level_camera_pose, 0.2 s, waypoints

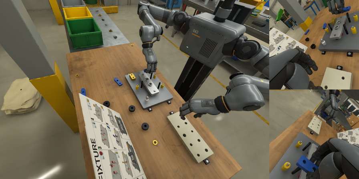R 137 506 606, 0 100 -1, 31 -1 -95, 21, tips 17 27 123, 25 65 124, 6 65 124, -14 62 121. L 299 491 278, -1 100 -1, 96 1 -27, 40, tips 17 -18 124, 26 -75 125, 6 -75 124, -15 -75 121. Base. Camera 626, 5 76 64, 100 -7 0
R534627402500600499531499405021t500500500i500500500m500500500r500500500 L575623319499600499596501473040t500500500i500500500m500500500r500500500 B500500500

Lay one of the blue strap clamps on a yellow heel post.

R539628404500600500540500408006t502519494i499490497m500495498r500497499
